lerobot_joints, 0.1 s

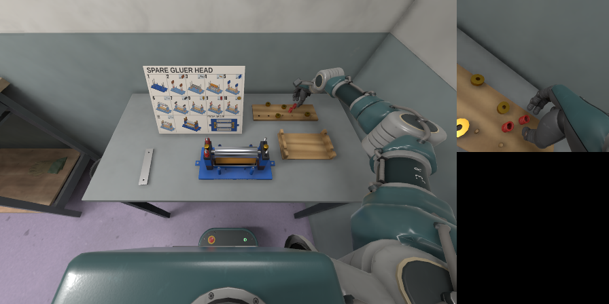R joints 73 42 -83 49 78 -42 9, 734 -356 59, 0 0 -100, 100 0 0, 31, tips 15 24 125, 24 70 125, 6 70 126, -10 40 66, -21 39 60. Torso joints 697. Base. Head 0 60. Camera 121 -5 602, 50 0 -86, 0 -100 0
{"j1.pos": 73.1, "j2.pos": 42.4, "j3.pos": -82.9, "j4.pos": 48.5, "j5.pos": 77.9, "j6.pos": -41.7, "j7.pos": 8.8, "grip.pos": 33, "thumb_x.pos": 14.8, "thumb_y.pos": 23.8, "thumb_z.pos": 124.7, "index_x.pos": 24.2, "index_y.pos": 70.0, "index_z.pos": 125.3, "middle_x.pos": 6.2, "middle_y.pos": 70.0, "middle_z.pos": 125.6, "ring_x.pos": -9.5, "ring_y.pos": 39.9, "ring_z.pos": 66.0, "little_x.pos": -20.9, "little_y.pos": 38.8, "little_z.pos": 59.6, "t1.pos": 697.4, "forward.pos": 0.0, "left.pos": 0.0, "turn_left.pos": 0.0, "pan.pos": -0.1, "tilt.pos": 59.6}

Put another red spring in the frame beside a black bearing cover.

{"j1.pos": 71.6, "j2.pos": 40.5, "j3.pos": -82.3, "j4.pos": 45.1, "j5.pos": 78.6, "j6.pos": -40.1, "j7.pos": 6.7, "grip.pos": 25, "thumb_x.pos": 14.8, "thumb_y.pos": 27.7, "thumb_z.pos": 124.2, "index_x.pos": 23.7, "index_y.pos": 67.6, "index_z.pos": 125.3, "middle_x.pos": 6.2, "middle_y.pos": 67.1, "middle_z.pos": 125.1, "ring_x.pos": -9.5, "ring_y.pos": 39.9, "ring_z.pos": 65.9, "little_x.pos": -20.7, "little_y.pos": 38.8, "little_z.pos": 59.6, "t1.pos": 697.4, "forward.pos": 0.0, "left.pos": 0.0, "turn_left.pos": 0.0, "pan.pos": -0.1, "tilt.pos": 59.6}
